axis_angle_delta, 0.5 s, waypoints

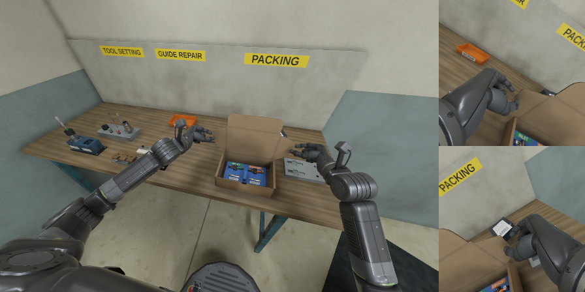R 552 -170 156, 52 74 -42, 82 -58 0, 14, tips 15 26 124, 15 67 125, 6 43 74, -10 40 66, -22 39 59. L 553 177 157, 52 -74 -42, -82 -57 0, 11, tips 15 -28 123, 15 -64 124, 7 -44 73, -10 -40 65, -21 -40 59. Base. Head 14 42. Camera 86 21 561, 70 18 -69, 24 -97 -1

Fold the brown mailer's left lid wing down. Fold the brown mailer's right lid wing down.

right position: -0.1 1.3 0.0; rotation: 0.02 -0.04 -1.00 0.2; gripper: 1.4; thumb: 0.0 0.1 -0.1; index: 0.0 0.0 0.0; middle: 0.0 0.0 0.0; ring: 0.0 0.0 0.0; little: 0.0 0.0 0.0
left position: -0.2 -1.3 0.0; gripper: 1.4; thumb: 0.0 0.1 0.1; index: 0.0 -0.4 0.1; middle: -0.1 0.0 0.1; ring: 0.0 0.0 0.1; little: 0.0 0.0 0.1
base: 0.0 0.0 0.0
